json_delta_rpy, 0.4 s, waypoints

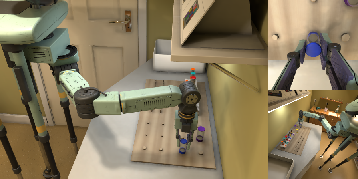R 788 -229 65, 0 0 -100, 100 2 0, 25. Base. Camera 735 -1012 868, -15 81 -57, 99 16 -3

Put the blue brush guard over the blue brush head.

{"arm": {"position": {"x": 1.3, "y": 11.8, "z": 81.0}, "rotation": {"roll": 0.0, "pitch": -0.1, "yaw": 0.0}, "grip": 0.14}, "base": {"forward": 0.1, "left": 0.0, "turn_left": 0.0}}
